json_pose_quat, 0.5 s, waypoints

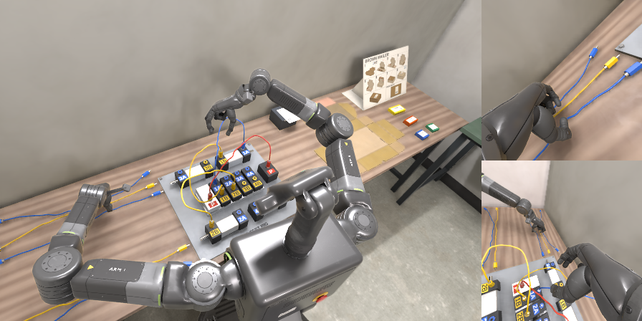R 510 7 1151, -25 18 -95, 59 81 0, 45, tips 15 17 124, 24 77 126, 7 77 125, -10 40 66, -22 39 60. L 539 443 850, -5 0 -100, -100 0 5, 13, tips 17 -27 107, 17 -68 108, 6 -43 74, -10 -40 66, -21 -39 59. Base. Camera -171 291 1863, 56 -32 -76, -39 -92 10
{"right": {"position": [0.510, 0.007, 1.151], "rotation": [0.149, -0.307, -0.939, -0.049], "gripper": 0.045, "thumb": [0.015, 0.017, 0.124], "index": [0.024, 0.077, 0.126], "middle": [0.007, 0.077, 0.125], "ring": [-0.010, 0.040, 0.066], "little": [-0.022, 0.039, 0.060]}, "left": {"position": [0.539, 0.443, 0.850], "rotation": [0.020, 0.706, -0.708, -0.018], "gripper": 0.013, "thumb": [0.017, -0.027, 0.107], "index": [0.017, -0.068, 0.108], "middle": [0.006, -0.043, 0.074], "ring": [-0.010, -0.040, 0.066], "little": [-0.021, -0.039, 0.059]}, "base": [0.000, 0.000, 0.000]}

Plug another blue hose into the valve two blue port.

{"right": {"thumb": [0.015, 0.017, 0.125], "little": [-0.021, 0.039, 0.060]}, "left": {"position": [0.539, 0.444, 0.807], "rotation": [0.021, 0.700, -0.714, -0.019], "gripper": 0.011, "thumb": [0.018, -0.029, 0.106], "index": [0.018, -0.065, 0.108], "middle": [0.006, -0.043, 0.075], "ring": [-0.010, -0.040, 0.067], "little": [-0.021, -0.039, 0.060]}}
